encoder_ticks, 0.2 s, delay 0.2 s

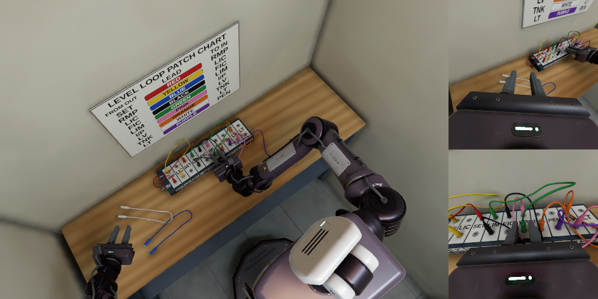R joints 71 16 -133 83 24 -67 -71, 598 -47 65, 93 0 -37, 0 -100 0, 21. L joints 103 104 -120 112 -23 17 -113, 496 381 240, 69 -48 -53, -57 -82 1, 29. Torso joints 860. Base. Camera 140 148 1319, 34 -17 -93, -57 -82 -5
2859,2233,530,2995,2326,1281,1244,21,3220,3235,680,3320,1787,2247,758,29,860,0,0,2048

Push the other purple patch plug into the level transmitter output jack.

2957,2262,455,3190,2385,1176,1227,29,3220,3236,679,3320,1788,2246,757,29,860,0,0,2048
